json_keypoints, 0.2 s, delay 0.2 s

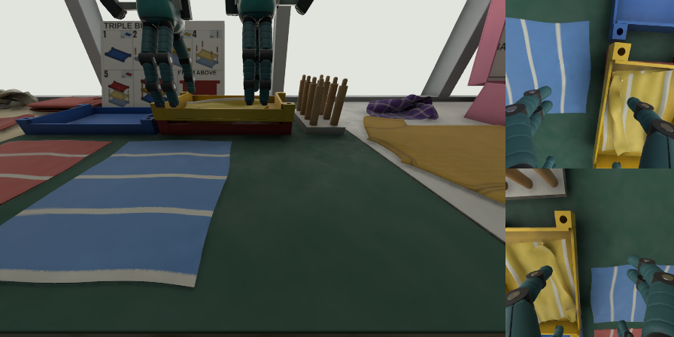R 528 -5 105, 1 0 -100, -100 -1 -1, 110, tips 0 -64 146, 12 63 147, -12 63 146. L 532 137 101, 1 0 -100, 100 0 1, 111, tips 0 64 145, 12 -63 147, -12 -63 146. Base. Head 0 32. Camera 187 0 144, 85 0 -53, 0 -100 0
{"right": {"points": [526.1, -5.7, 225.2, 592.8, -4.8, 106.1, 462.5, -6.1, 104.3], "thumb": [0.0, -64.2, 145.5], "index": [11.5, 62.8, 146.7], "middle": [-11.5, 63.5, 146.2]}, "left": {"points": [531.2, 137.3, 220.8, 597.4, 137.0, 101.2, 466.8, 136.9, 100.3], "thumb": [0.0, 64.5, 145.1], "index": [11.5, -63.1, 146.6], "middle": [-11.5, -63.4, 146.3]}, "base": [0.0, 0.0, 0.000], "head": [0.001, 0.558]}

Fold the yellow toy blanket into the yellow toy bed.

{"right": {"points": [546.7, -9.3, 234.2, 620.3, -8.4, 119.2, 490.5, -9.6, 109.9], "thumb": [0.0, -64.1, 145.6], "index": [11.5, 63.5, 146.8], "middle": [-11.5, 64.0, 146.2]}, "left": {"points": [549.2, 139.0, 230.1, 622.4, 138.7, 114.8, 492.2, 138.6, 106.0], "thumb": [0.0, 64.4, 145.2], "index": [11.5, -63.3, 146.5], "middle": [-11.5, -63.8, 146.5]}, "base": [-0.1, 0.2, 0.000]}
